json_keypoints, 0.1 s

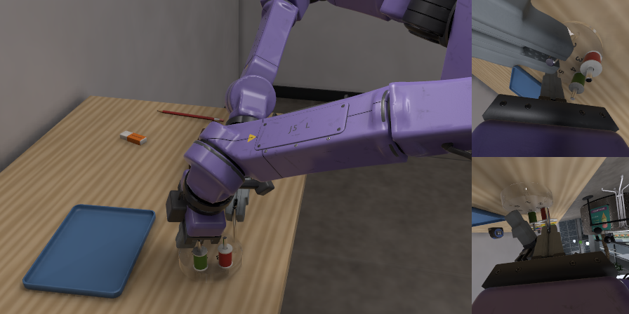R 483 -177 84, 48 72 -50, -83 55 0, 5. L 556 -201 37, 11 -43 -90, 24 89 -39, 0. Camera 754 388 547, -37 -78 -51, -90 43 0
{"right": {"points": [425.8, -263.6, 144.2, 493.6, -184.1, 83.9, 472.9, -170.3, 84.0]}, "left": {"points": [542.6, -149.9, 144.5, 558.2, -192.3, 32.9, 553.3, -210.1, 40.7]}}

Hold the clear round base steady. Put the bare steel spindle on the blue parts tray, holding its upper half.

{"right": {"points": [419.4, -287.9, 153.3, 485.0, -210.4, 88.7, 468.3, -199.5, 87.9]}, "left": {"points": [542.9, -150.5, 140.5, 558.4, -192.5, 28.7, 553.5, -210.2, 36.5]}}
